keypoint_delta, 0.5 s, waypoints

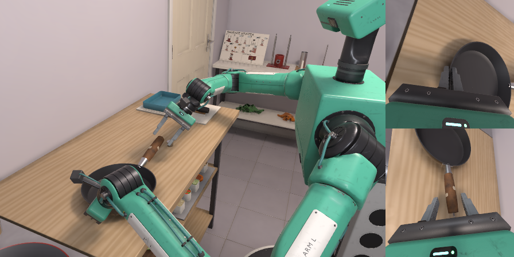R -83 492 907, -58 74 -34, -82 -55 18, 54. L -239 558 609, -49 74 46, 37 -30 88, 6. Base. Camera 588, 2 45 89, 100 -5 0

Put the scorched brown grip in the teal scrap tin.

R471536488499499499499500501 L500500500497502495502499505 B500500500
